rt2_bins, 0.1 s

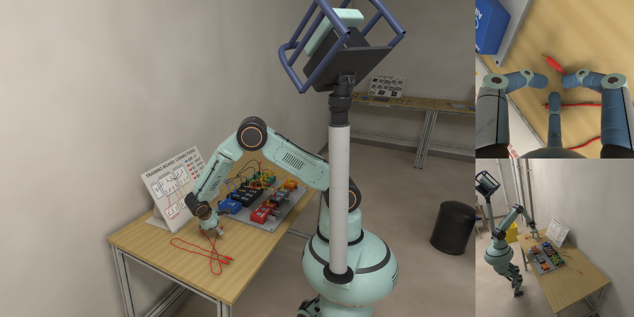R 467 93 858, 9 -56 -82, -14 81 -57, 21, tips 0 -19 132, 16 9 133, -16 9 133. Base. Camera -208 976 1661, 49 -78 -39, -85 -53 0

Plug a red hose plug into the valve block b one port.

0 127 122 124 127 128 129 216 128 128 128 128 128 128 128 128 128 128 128 128
